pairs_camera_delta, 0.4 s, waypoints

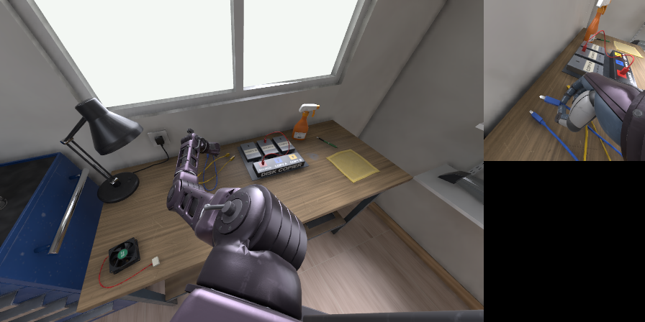R -153 -49 842, -21 33 92, 93 -21 29, 0, tips 15 28 91, 16 41 91, 6 38 53, -8 35 47, -18 35 43. Base. Head -75 46. Camera 634, 0 -69 -72

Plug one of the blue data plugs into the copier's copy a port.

position x=+27 y=-28 z=-31 rotation rx=-2.3 ry=-6.7 rz=-22.2 thumb thumb_x=+1 thumb_y=+11 thumb_z=-5 index index_x=+2 index_y=-10 index_z=-6 middle middle_x=+0 middle_y=+0 middle_z=+0 ring ring_x=+0 ring_y=-1 ring_z=+0 little little_x=+0 little_y=-1 little_z=+1 | base forward=+0 left=+0 turn_left=+0.0
